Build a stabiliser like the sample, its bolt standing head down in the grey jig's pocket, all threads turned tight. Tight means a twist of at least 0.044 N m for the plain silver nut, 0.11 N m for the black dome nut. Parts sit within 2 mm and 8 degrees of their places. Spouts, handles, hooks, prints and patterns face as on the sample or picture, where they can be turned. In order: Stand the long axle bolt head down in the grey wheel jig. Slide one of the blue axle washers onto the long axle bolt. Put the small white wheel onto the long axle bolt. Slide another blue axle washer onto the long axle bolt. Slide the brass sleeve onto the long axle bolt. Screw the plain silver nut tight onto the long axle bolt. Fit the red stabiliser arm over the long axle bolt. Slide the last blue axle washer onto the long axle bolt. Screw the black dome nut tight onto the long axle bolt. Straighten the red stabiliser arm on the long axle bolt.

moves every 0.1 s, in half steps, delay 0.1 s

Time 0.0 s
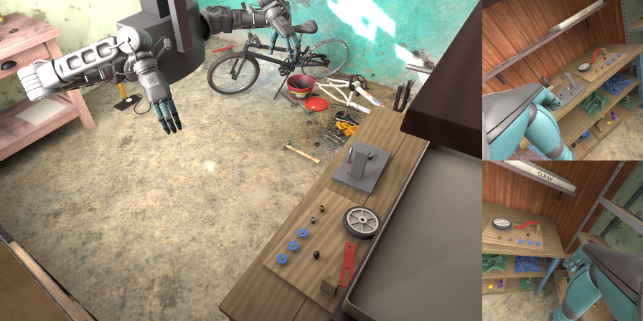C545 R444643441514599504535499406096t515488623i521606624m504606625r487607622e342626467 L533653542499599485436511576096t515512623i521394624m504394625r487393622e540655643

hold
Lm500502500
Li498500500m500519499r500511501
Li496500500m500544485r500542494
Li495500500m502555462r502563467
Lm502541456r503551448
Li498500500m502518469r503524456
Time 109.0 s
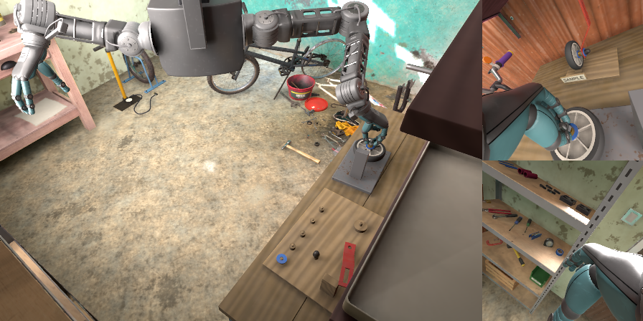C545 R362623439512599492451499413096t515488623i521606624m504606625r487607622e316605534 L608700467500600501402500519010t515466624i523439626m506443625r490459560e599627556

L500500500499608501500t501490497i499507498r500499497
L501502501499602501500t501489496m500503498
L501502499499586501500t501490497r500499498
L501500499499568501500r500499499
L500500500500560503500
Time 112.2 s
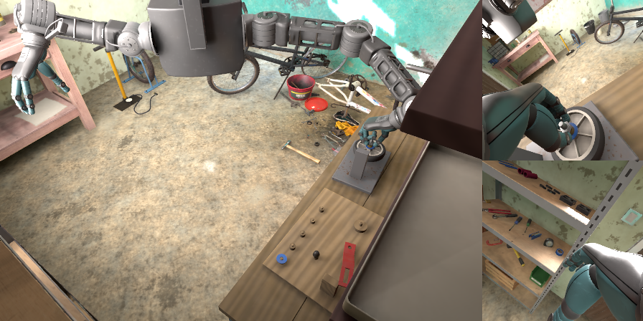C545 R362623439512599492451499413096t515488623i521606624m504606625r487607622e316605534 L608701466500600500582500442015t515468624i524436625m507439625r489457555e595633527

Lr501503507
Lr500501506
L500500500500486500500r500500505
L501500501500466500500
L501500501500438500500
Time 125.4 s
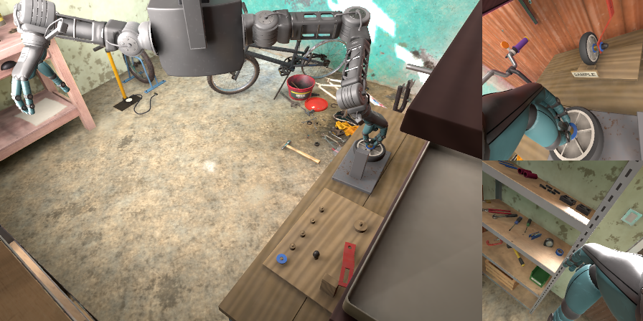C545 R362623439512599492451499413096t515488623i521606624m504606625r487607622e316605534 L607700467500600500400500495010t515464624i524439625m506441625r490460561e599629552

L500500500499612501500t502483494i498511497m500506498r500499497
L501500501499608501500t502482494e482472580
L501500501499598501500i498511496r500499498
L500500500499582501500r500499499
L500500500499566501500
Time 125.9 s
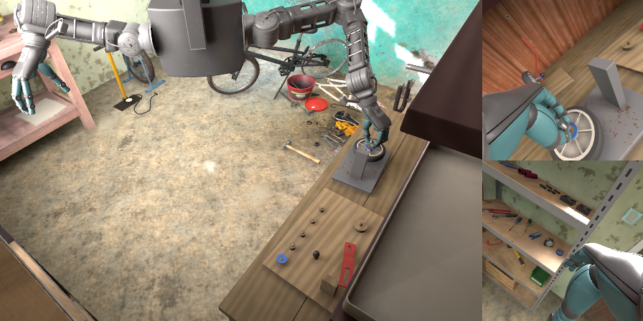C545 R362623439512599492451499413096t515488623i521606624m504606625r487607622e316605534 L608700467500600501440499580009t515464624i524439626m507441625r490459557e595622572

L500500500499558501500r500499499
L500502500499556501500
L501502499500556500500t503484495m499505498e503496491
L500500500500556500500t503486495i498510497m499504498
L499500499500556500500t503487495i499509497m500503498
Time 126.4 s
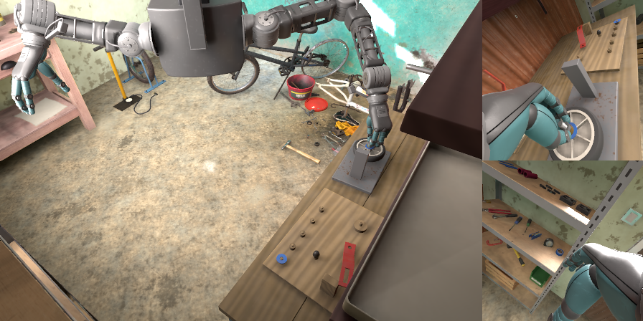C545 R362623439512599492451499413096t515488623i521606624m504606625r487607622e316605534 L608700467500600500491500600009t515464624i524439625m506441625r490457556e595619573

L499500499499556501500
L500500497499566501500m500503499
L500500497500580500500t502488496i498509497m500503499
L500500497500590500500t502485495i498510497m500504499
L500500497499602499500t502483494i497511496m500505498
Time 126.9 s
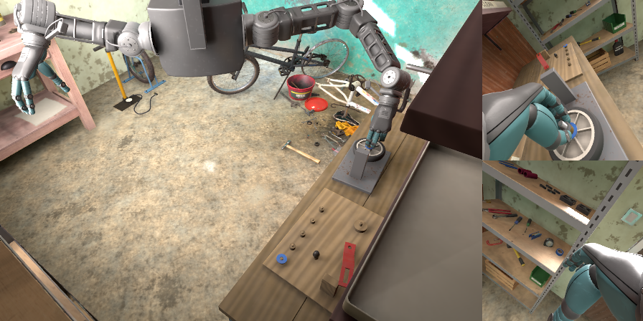C545 R362623439512599492451499413096t515488623i521606624m504606625r487607622e316605534 L608700467500600500548500588009t516464624i524439626m506441625r490457556e597626567

L500500497499612499500t503482494i498512496
L500500497500618500500
L500502497500614500500
L499500499500596500500
L500500500501578499500e492506434
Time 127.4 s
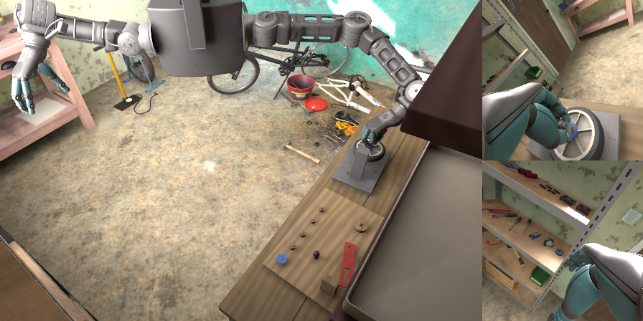C545 R362623439512599492451499413096t515488623i521606624m504606625r487607622e316605534 L608701466500600499600500507009t517464624i525438626m506442625r490457556e598633542

L500502500501564499500
L501500499501556499500t499483493i497514495m500502499
L500502500501548499500
L500500500501538499500
L500500500500522500500t496485495
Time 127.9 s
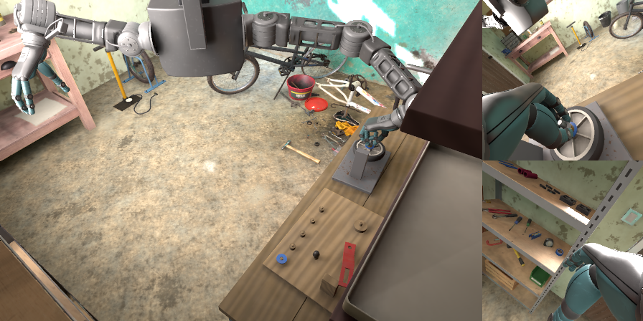C545 R362623439512599492451499413096t515488623i521606624m504606625r487607622e316605534 L608701466499600500587500451007t520463624i525438626m506443624r490457556e596634529

hold
hold
hold
Lt496489496i497511496m500501500
Lt498496499i499504499m500501500
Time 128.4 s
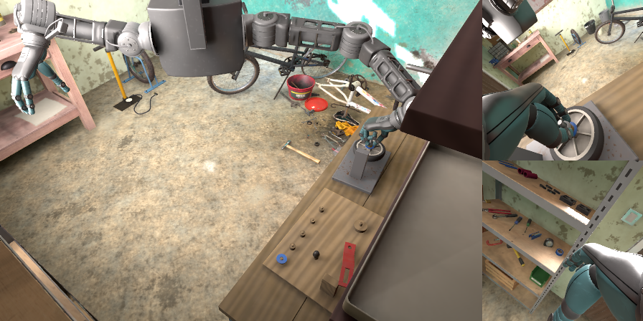C545 R362623439512599492451499413096t515488623i521606624m504606625r487607622e316605534 L608701466499600500582500442007t520463624i525438626m506444624r490457556e595634527

Lt500501500i500499500m500499500
Lt500503500i500497500m500496500
Lt500505500i500495500m500494500
Lt497508500i499495499m500490501r500502504
Lt496507500i499498499m501490501r500503506
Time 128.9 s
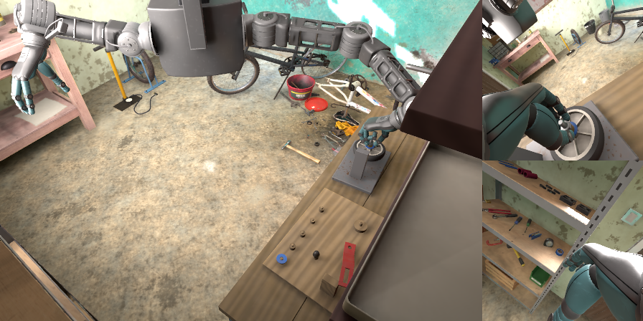C545 R362623439512599492451499413096t515488623i521606624m504606625r487607622e316605534 L608701466499600500582500442016t520467624i525433626m506439624r490457556e595634527

Lt496504500i499501499m501495501r500503507
Li500502500m500500501r500501506
Lr500499504
Lt499500500m500501500
hold
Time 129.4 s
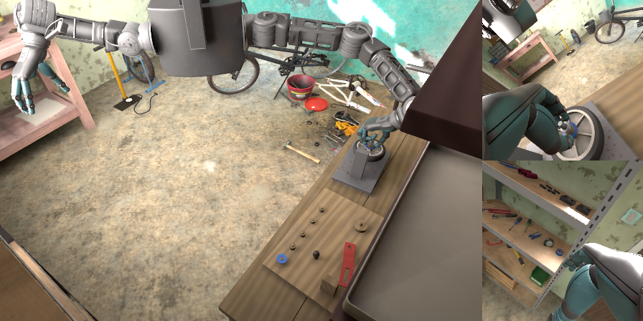C545 R362623439512599492451499413096t515488623i521606624m504606625r487607622e316605534 L608701466499600500582500442024t516473624i524433625m506434625r490460565e595634528

Lr500500501
L500500500500498500500
L500500500501482499500
L500500500501460499500
L500500503500430500500
L501500504500404500500
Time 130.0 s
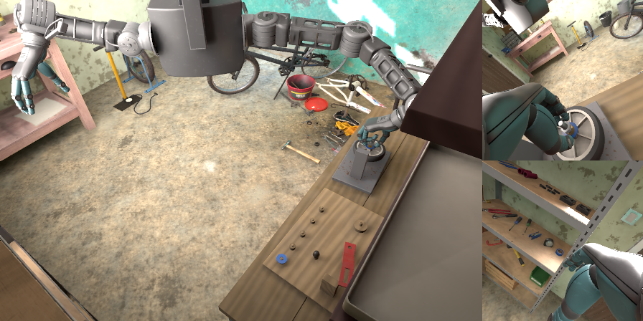C545 R362623439512599492451499413096t515488623i521606624m504606625r487607622e316605534 L608701466500600500592500460024t515473624i524433625m506434625r490460566e596634529

L501500504500390500500
L500498503500386500500
L500498503500384500500
L500500503500386500500e495476609
L500500503497392500500
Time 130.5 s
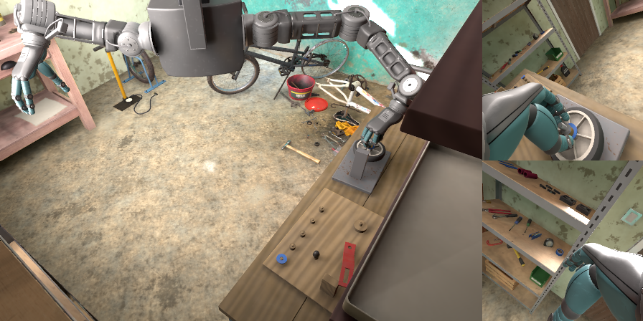C545 R362623439512599492451499413096t515488623i521606624m504606625r487607622e316605534 L608701467501600501582499557024t515473624i524433625m506434625r490460566e599630553

L499500501497398500500
L499498501499412501500
L497500500500430500500e489474537
L500500500500440500500
L499500501500442500500
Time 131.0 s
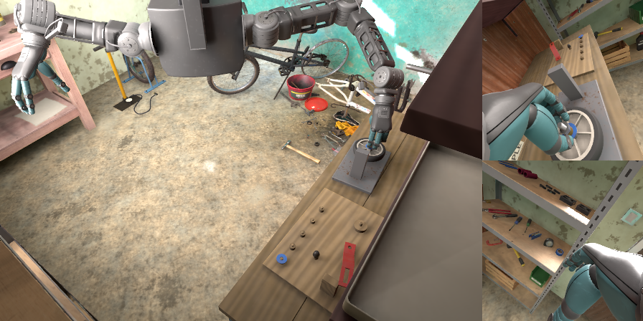C545 R362623439512599492451499413096t515488623i521606624m504606625r487607622e316605534 L608700467500600501516499599024t515473624i524433625m506434625r490460566e596623571

L499500501500442500500
L497500500500442500500e497490503
L500500500500442500500
L501500499499442499500
L501500499500438500500e504514493
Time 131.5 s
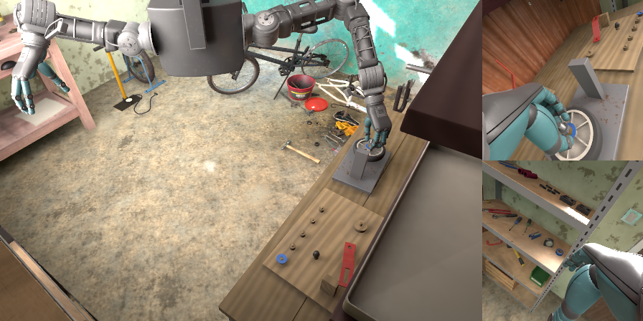C545 R362623439512599492451499413096t515488623i521606624m504606625r487607622e316605534 L608700467500600501465499594024t515473624i524433625m506434625r490460566e594618573

L500498500500426500500
L500498500499418499500
L500498500499428499500
L500500500500446500500
L500500500501470499500
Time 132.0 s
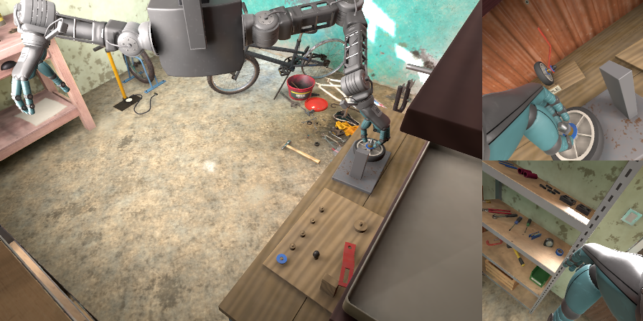C545 R362623439512599492451499413096t515488623i521606624m504606625r487607622e316605534 L608700467500600499416500554024t515473624i524433625m506434625r490460566e596622568

hold
L500500500500498500500
hold
hold
Lt500495500i500505500m500505500
hold
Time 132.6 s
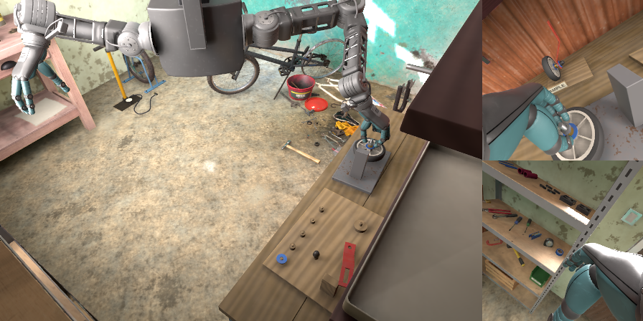C545 R362623439512599492451499413096t515488623i521606624m504606625r487607622e316605534 L608700467500600500412500547024t515473624i524433625m506434625r490460566e597624565

Li500505500m500505500
Lt500496500i500505500m500505500
Lt500496500i500505500
Lt500498499i499502499m500501499
Lt501491497i498504498m500503498r500500498
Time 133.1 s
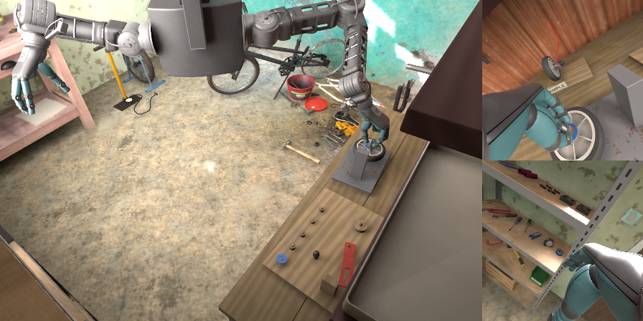C545 R362623439512599492451499413096t515488623i521606624m504606625r487607622e316605534 L608700467500600500412500547013t515468625i525440626m507440626r490460566e597624565

Lt501484494i498507497m499506496r500500497
L500500500500504500500t501487496i499506498m499506498
L500500500500526500500t501489497r500500497
L500500500500550500500r500500497
L501500501500556500500i499506498
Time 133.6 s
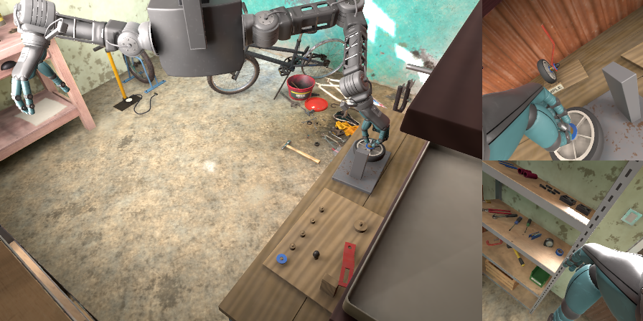C545 R362623439512599492451499413096t515488623i521606624m504606625r487607622e316605534 L607700467500600500418500558010t516465624i524440625m506440625r490460562e597623567

L500500500500548500500t499489496i499507498m500506497r500500497e492490526
L500500500500530500500
Lt497490497i499506498m500505498r500499497
Lt496489496
Lt496488496i498507498r500499498
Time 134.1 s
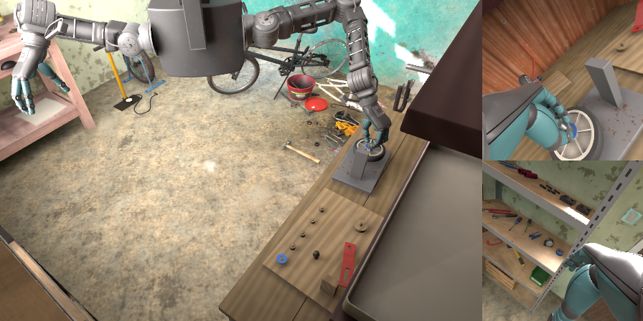C545 R362623439512599492451499413096t515488623i521606624m504606625r487607622e316605534 L608700467500600500438500579010t518465624i524440625m505441625r490459558e595620572

Lt497489496i499506498
Lt499496499i500502499m500502499r500500501
Lt500501500i500499500m500499500
Lt500503500i500497500m500497500
Lt499505500i500495500m500495500
hold
Lm500497500r500501501
Lt498502500m500498500r500501504
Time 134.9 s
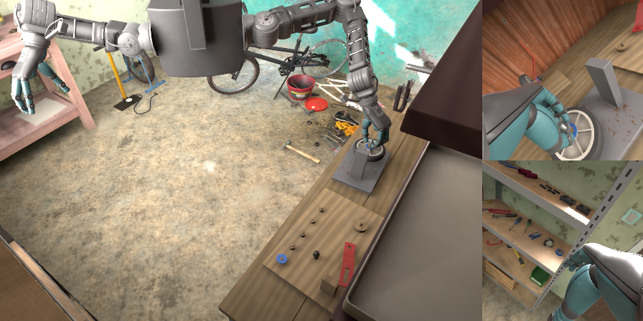C545 R362623439512599492451499413096t515488623i521606624m504606625r487607622e316605534 L608700467500600500438500579019t518470624i524435625m505436625r490459558e595620572

Lm501498500r500501506
Lt498502500i499499500r500500505
Lr500500504
hold
hold
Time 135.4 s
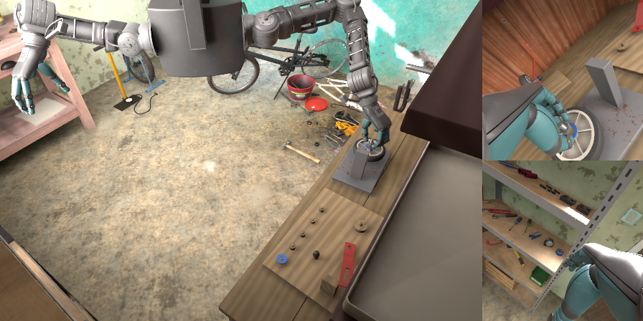C545 R362623439512599492451499413096t515488623i521606624m504606625r487607622e316605534 L608700467500600500438500579024t516473624i523434625m506434625r490460565e595620572

L500500500500484500500
L500500500500468500500
L499500499500462500500
L499498499500464500500
L499498499500478500500
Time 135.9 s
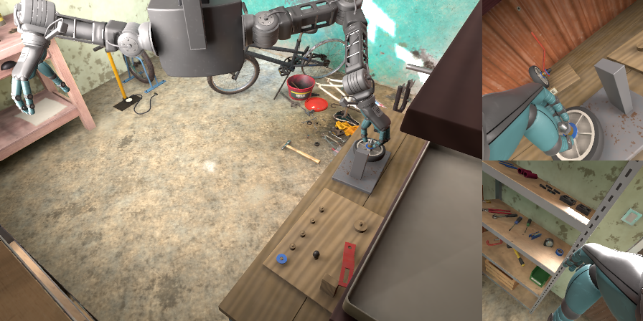C545 R362623439512599492451499413096t515488623i521606624m504606625r487607622e316605534 L608700467500600500423500564024t516473624i523434625m506434625r490460566e596622570

L500500500500492500500
hold
hold
Lt499495500i500504500m500504500
Lt499491500
Lt499496500i500504500m500504500
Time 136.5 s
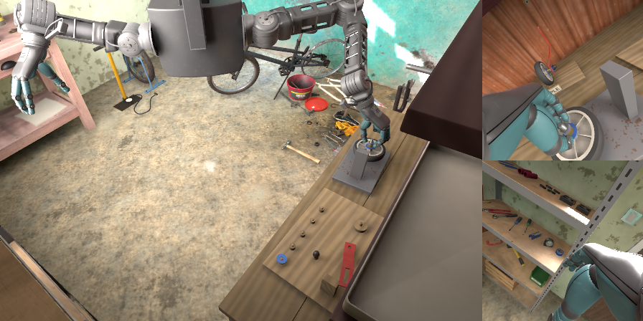C545 R362623439512599492451499413096t515488623i521606624m504606625r487607622e316605534 L608700467500600500419500558023t516472624i523434625m506435625r490460566e596622568

Lt500497500i500505500m500504500
Lt500502500m500504500
Lt501500500i500501500m499500500
L500500500t501492498i500502499m500502499r500500499
Lt501485496i499505498m500504498r500500497
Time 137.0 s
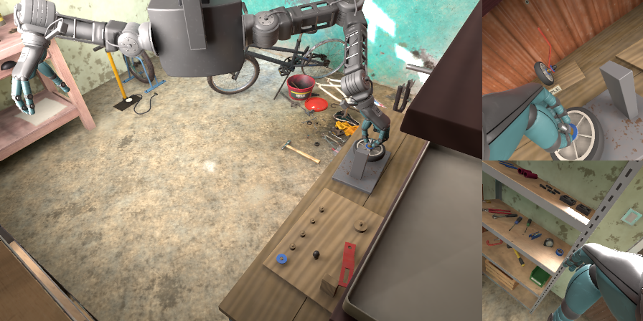C545 R362623439512599492451499413096t515488623i521606624m504606625r487607622e316605534 L608700467500600500419500558014t515469624i524439626m506439625r490460566e596622568

L500500500500504500500t501483494i498508497m500508496
L500500500500526500500i498509497r500500497
L501500501500548500500t501485495i499510497m499509496r500500497
L501500501500552500500e492488528
L503500500500544500500m500508497r500500497
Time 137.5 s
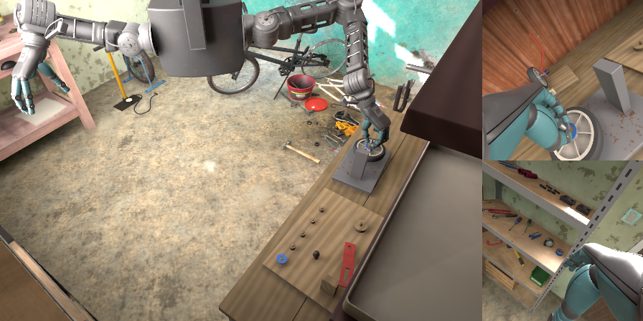C545 R362623439512599492451499413096t515488623i521606624m504606625r487607622e316605534 L608700467500600500430500572010t517465624i523440625m506440624r490460562e596621570

L501500499500526500500t498485495
Lr500499497
Lt496484494i498508497m500506498
hold
Lt495484494r500499499
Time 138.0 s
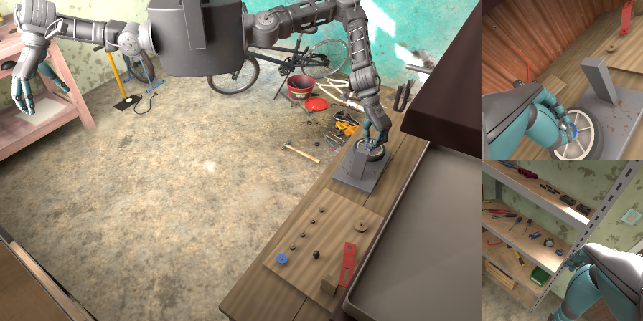C545 R362623439512599492451499413096t515488623i521606624m504606625r487607622e316605534 L608700467500600500447500585009t519465624i524441625m506442625r490459557e595620573

Lt497492498i499504499m500503499
Lt501500500i501500500m500500499r500500501
Lt500502500i500498500m500498500r500501501
L500500500t500504500i500496500m500496500
Lt500504500i500495500m500495500
hold
Lt499502500m500497500r500501503
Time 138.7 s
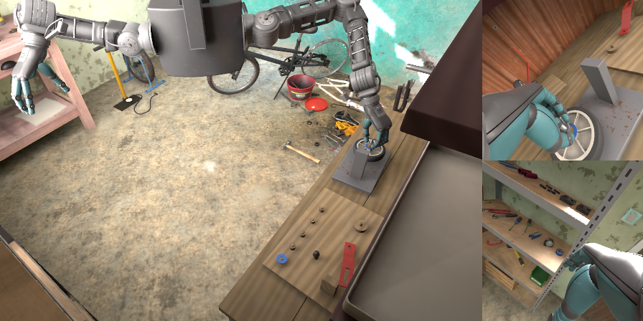C545 R362623439512599492451499413096t515488623i521606624m504606625r487607622e316605534 L608700467500600500447500585019t519470624i524436625m506437624r490459558e595620573

Lt497502500r500501505
Li499499500r500501506
Lm500499501r500500505
Lt499501500
hold
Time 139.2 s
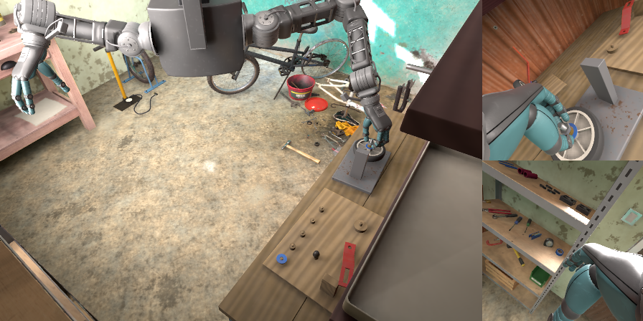C545 R362623439512599492451499413096t515488623i521606624m504606625r487607622e316605534 L608700467500600500447500585024t516472624i524434625m506434625r490460565e595620573

Lt499500500r500500501
L500494500t499500500
L500482500
L499466496
L494452486
L490452479
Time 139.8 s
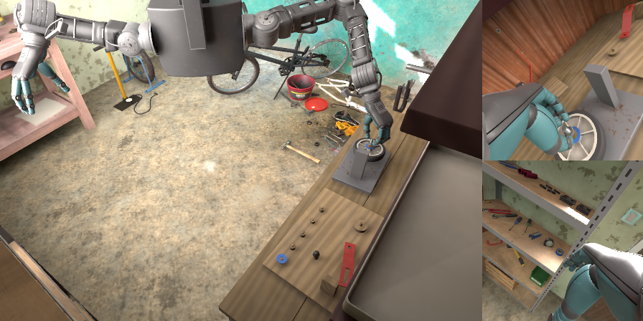C545 R362623439512599492451499413096t515488623i521606624m504606625r487607622e316605534 L608695467500600500447500585024t515473624i523434625m506434626r490460566e594619574

L491466478
L494482483
hold
L499498499
hold
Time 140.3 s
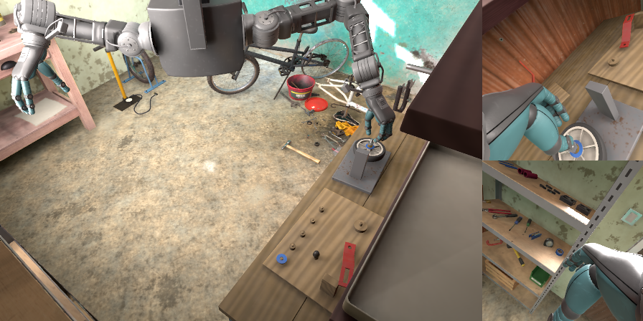C545 R362623439512599492451499413096t515488623i521606624m504606625r487607622e316605534 L606689462500600500447500585024t515473624i523434625m506434626r490460566e595620572

hold
L497490494499498501500t500511500i500489500m500489500
L493476485497496506500
L484464462495492509500
L475460443492488511500
L466474423490484513500
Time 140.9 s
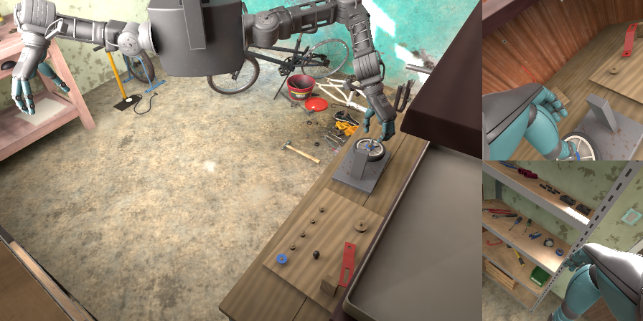C545 R362623439512599492451499413096t515488623i521606624m504606625r487607622e316605534 L603683457496600497443500582045t515483624i524423625m506423626r490460566e596621570

L460490412490484513500
L457500406488484513500
L456502408488484513500
L457504409488484513500
L456506408488484513500
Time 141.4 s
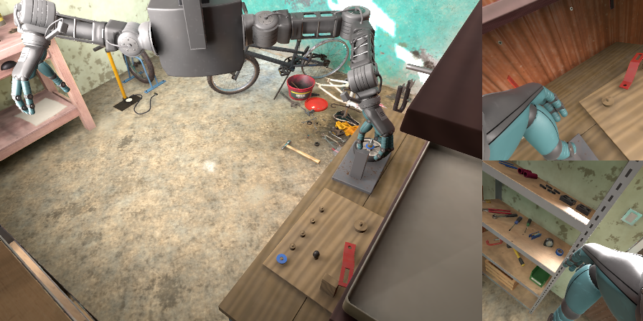C545 R362623439512599492451499413096t515488623i521606624m504606625r487607622e316605534 L592681433484598486432500573046t515484624i524423625m506423626r490460566e599629550

L457512409486484512500
L457516409486484512500e484526418
L457520409487484510500
L457520409486482509500
L456526410485482510500
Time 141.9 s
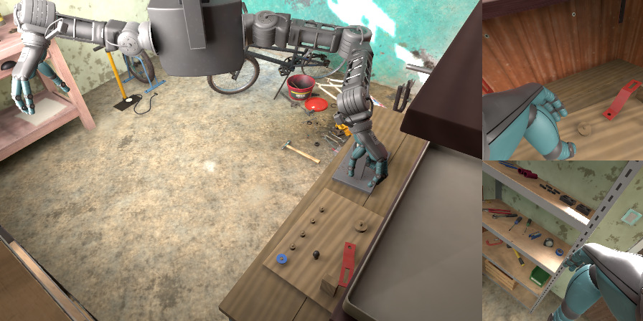C545 R362623439512599492451499413096t515488623i521606624m504606625r487607622e316605534 L581685407477593472421499562046t515484624i524423625m506423626r490460566e595637527

L457524412485484510500
L459524410485484510500
L457522409483484509500e452526426
L456524410485484507500e445522425
L456522410485484507500
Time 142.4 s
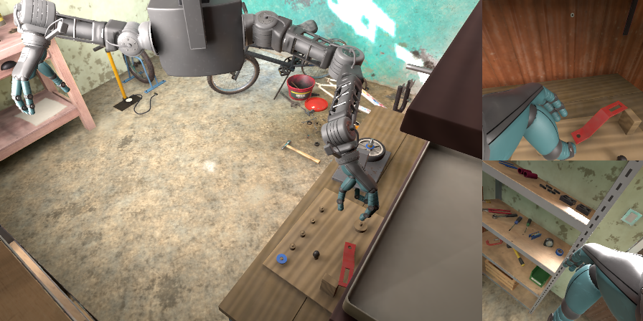C545 R362623439512599492451499413096t515488623i521606624m504606625r487607622e316605534 L569691383474586456413499549046t515484624i524423625m506423626r490460566e584645507

L457522415485484507500
L462522424486484506500
L473520447489488503500
L485516469493494502500
L497510489496496501500
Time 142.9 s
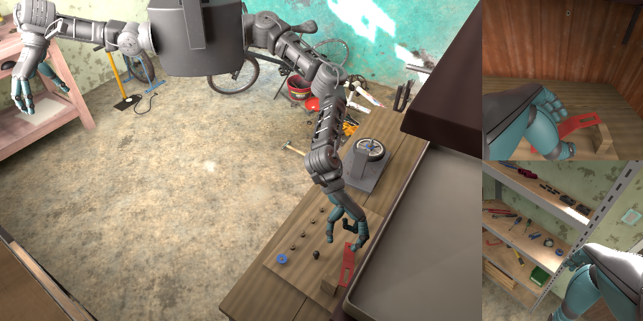C545 R362623439512599492451499413096t515488623i521606624m504606625r487607622e316605534 L560697363476579443408500538046t515484624i524423625m506423626r490460566e567651490

L500504497497498500500
hold
hold
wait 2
L500498500
L501496499
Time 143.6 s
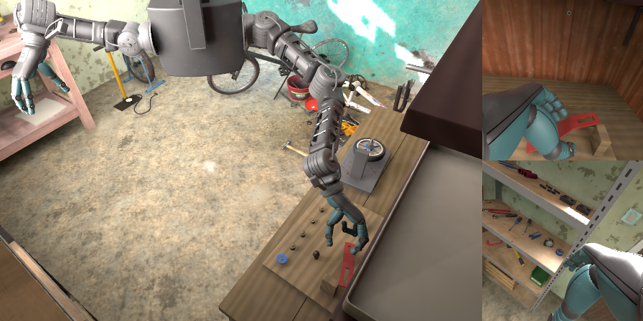C545 R362623439512599492451499413096t515488623i521606624m504606625r487607622e316605534 L559697362476578442407500537046t515484624i524423625m506423626r490460566e566652489

hold
hold
hold
L507508496
L513514490
L519522483
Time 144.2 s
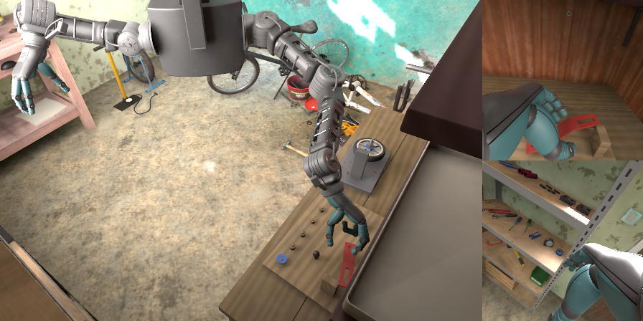C545 R362623439512599492451499413096t515488623i521606624m504606625r487607622e316605534 L560697362476578442407500537046t515484624i524423625m506423626r490460566e565652488

L521528481
L517530486500498500500
L507530493
L503524497
L500520500
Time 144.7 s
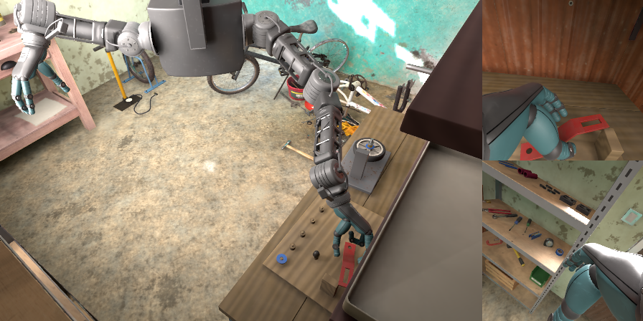C545 R362623439512599492451499413096t515488623i521606624m504606625r487607622e316605534 L564704358477578442407500537046t515484624i524423625m506423626r490460566e560654485

L500512500
hold
hold
hold
Lt500494500i500505500m500505500
L501498499
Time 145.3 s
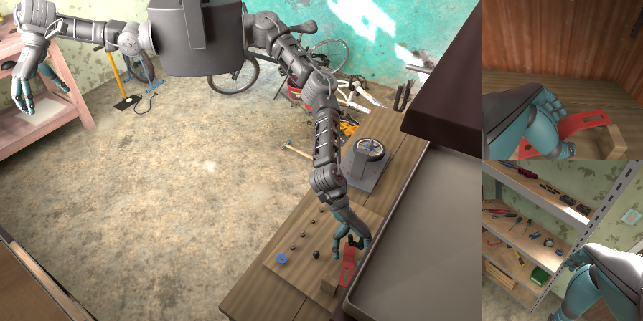C545 R362623439512599492451499413096t515488623i521606624m504606625r487607622e316605534 L564707358477578442407500537046t515483624i524423625m506423626r490460566e559655485

Li500505500m500505500
Lt500496500i500505500m500506500
Lt500497500i500505500m500505500
Lt500497500i500505500m500506500
Lt500496500i500505500m500503500
